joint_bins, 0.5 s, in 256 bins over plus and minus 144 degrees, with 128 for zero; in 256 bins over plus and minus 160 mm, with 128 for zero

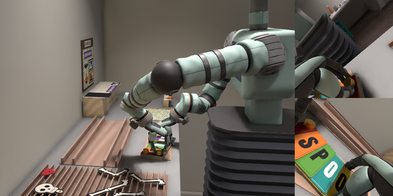R joints 25 15 -59 113 29 -123 115, 358 -21 8, 2 0 -100, 99 -16 2, 81, tips 13 -7 104, 17 86 105, 3 86 105. L joints 77 40 -95 88 145 -89 -91, 362 116 32, -1 -1 -100, 98 18 -1, 14, tips 13 -25 104, 20 -53 105, 6 -52 105. Torso joints 281. Base. Camera 317 1202 505, 8 -97 -25, -100 -9 2

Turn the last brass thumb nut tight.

128 128 128 128 128 128 128 209 128 128 128 128 128 128 128 128 128 132 119 125 130 122 108 109 1 128 128 128 128 128 128 128 128 128 128 128 128 128
